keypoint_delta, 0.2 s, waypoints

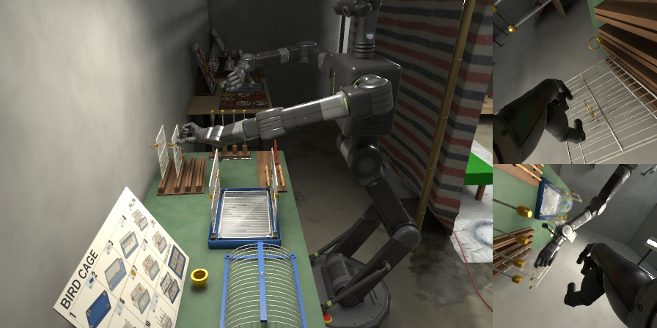R -114 409 1603, -84 36 -40, 43 0 -90, 27, tips 16 18 107, 16 76 108, 6 43 74, -10 40 66, -22 39 59. L -311 570 1400, -98 17 -6, 6 0 -100, 29, tips 16 -17 107, 16 -77 108, 6 -44 74, -10 -40 66, -21 -39 59. Base. Camera 752, -1 44 90, 100 2 0

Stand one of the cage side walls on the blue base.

R501499500498500504501501496t500500500i500499500m500500500r500500500l500500500 L494500499500501504501501495t500500500i500501500m500500499r500499499l500500500 B500500500
